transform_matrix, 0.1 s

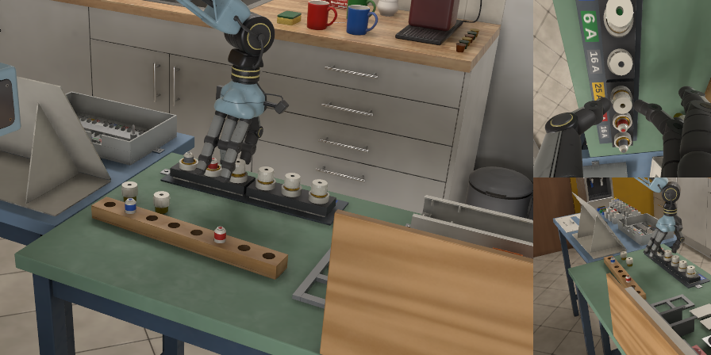R 863 2 79, -7 0 -100, -100 -3 7, 39, tips 0 -32 176, 30 101 174, 0 30 178, -30 102 174. Camera -410 -792 742, 79 45 -43, 51 -86 5
matrix: 0.026 -0.997 -0.071 0.863 -1.000 -0.026 0.002 0.002 -0.004 0.071 -0.997 0.079; gripper: 0.039; thumb: 0.000 -0.032 0.176; index: 0.030 0.101 0.174; middle: 0.000 0.030 0.178; ring: -0.030 0.102 0.174

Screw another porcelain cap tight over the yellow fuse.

matrix: 0.191 -0.979 -0.072 0.862 -0.982 -0.190 -0.018 0.002 0.004 0.075 -0.997 0.080; thumb: 0.000 -0.033 0.176; index: 0.030 0.117 0.164; ring: -0.030 0.116 0.164
